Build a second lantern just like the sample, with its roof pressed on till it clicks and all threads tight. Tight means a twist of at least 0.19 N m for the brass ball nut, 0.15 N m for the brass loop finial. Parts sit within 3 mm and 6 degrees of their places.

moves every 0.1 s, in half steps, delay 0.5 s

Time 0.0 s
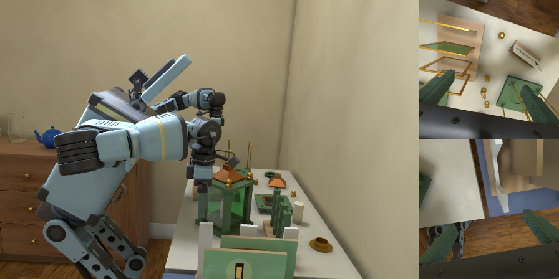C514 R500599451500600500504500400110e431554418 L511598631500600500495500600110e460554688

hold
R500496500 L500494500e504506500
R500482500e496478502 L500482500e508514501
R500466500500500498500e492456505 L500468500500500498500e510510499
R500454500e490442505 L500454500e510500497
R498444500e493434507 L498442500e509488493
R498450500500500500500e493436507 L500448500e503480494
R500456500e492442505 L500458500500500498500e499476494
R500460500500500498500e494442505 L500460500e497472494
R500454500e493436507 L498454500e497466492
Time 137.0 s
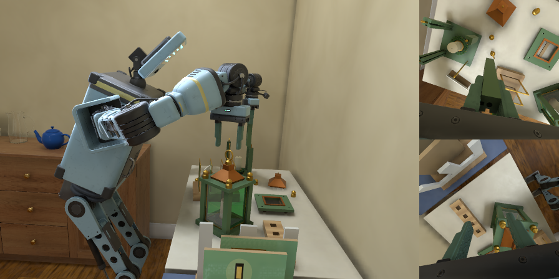C514 R518563481501600500408501539056e456542450 L555573643500600501509501400022e491539680

L467492531500576500500e471494537
L467492531500576502500
L467488531500574500500
L467492531500572500500e471494533
L470496529500568500500e470490529
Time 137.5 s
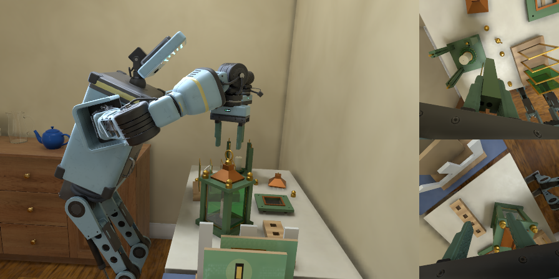C514 R518563481501600500408501539056e456542450 L545571653500600500437500423022e482536694

L478512520500550500500
L485532513500532502500
L495532507500516502500
L500522502
L500512500
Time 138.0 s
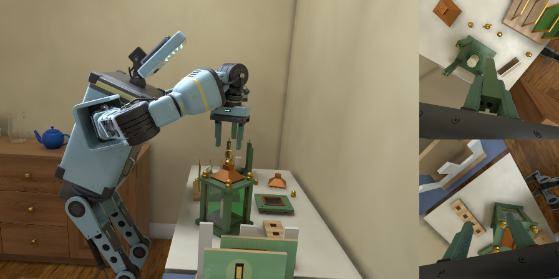C514 R518563481501600500408501539056e455541450 L536568661500600500402500481022e474535703

hold
hold
hold
hold
hold
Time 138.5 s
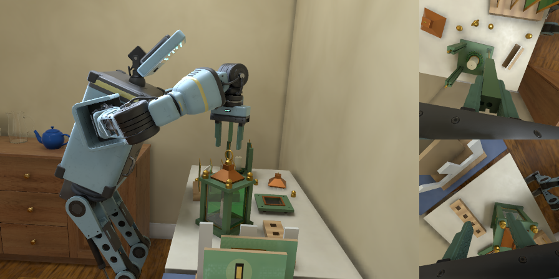C514 R518563481501600500408501539056e455541450 L533574663499600500400499502022e472539706

L500498498
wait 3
L500502500
L500506502
L500510502
L500512502
L500512500
L500510500
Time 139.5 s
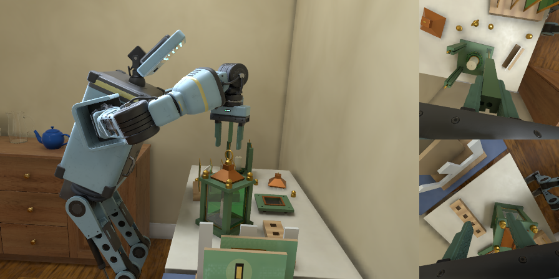C514 R518563481501600500408501539056e455541450 L533574663499600500400499502022e472539706

L500508500
hold
hold
hold
L500512500
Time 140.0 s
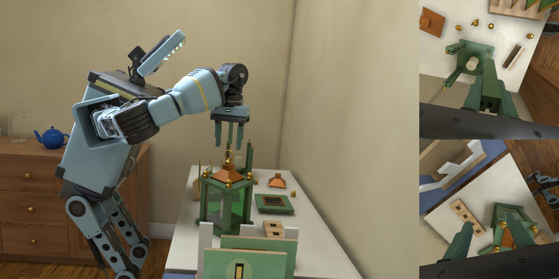C514 R518563481501600500408501539056e455541450 L533577663499600500400499502022e472540707

L500526500
L500550500
L500570500500500498500
L500582500
L500584500e497524508
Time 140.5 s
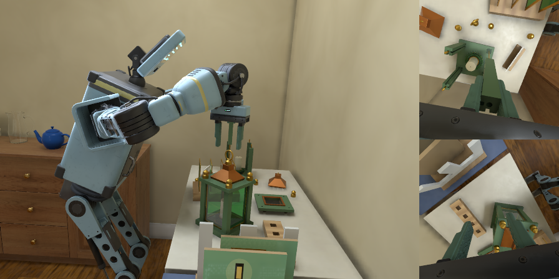C514 R518563481501600500408501539056e455541450 L533579663500600500400500502022e472541707

L500586502502500500500
L500584500
L502580500
L500582500500500498500
L500566500
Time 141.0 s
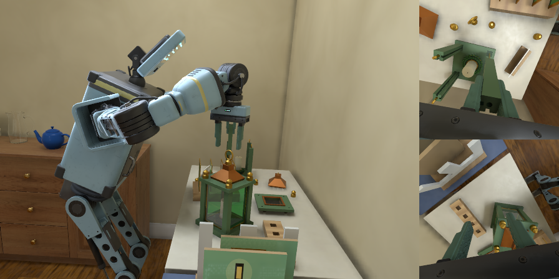C514 R518563481501600500408501539056e455541450 L533595663500600500400500502022e471546709

L502548500
L502532500
L502516500
L500506500500500500500
L500502500498500502500
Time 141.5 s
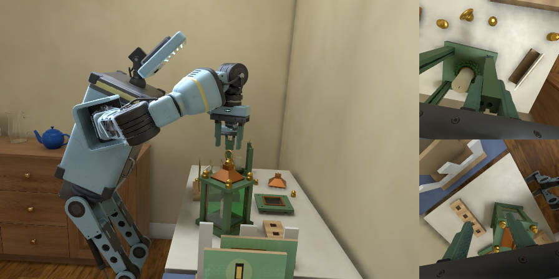C514 R518563481501600500408501539056e456542450 L533619664501600501400501502022e472555709

L500502500496500502500
L500502498496500502500
hold
L498500498498500502500
L498502498
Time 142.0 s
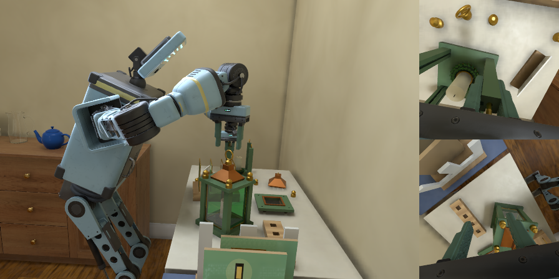C514 R518563481501600500408501539056e456542450 L533623664500600501400500502022e472557709

L500504498500500500500
L500506498
L500504500500500498500
hold
hold
hold
